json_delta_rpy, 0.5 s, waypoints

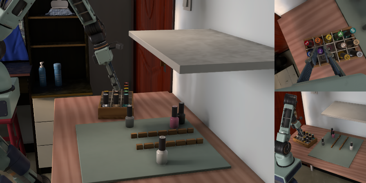R 511 186 99, 33 -6 -94, -19 -98 0, 27. Base. Camera 290 -1277 536, 20 93 -30, 98 -21 0

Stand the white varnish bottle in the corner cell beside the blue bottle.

{"arm": {"position": {"x": -0.3, "y": -1.5, "z": 19.9}}}
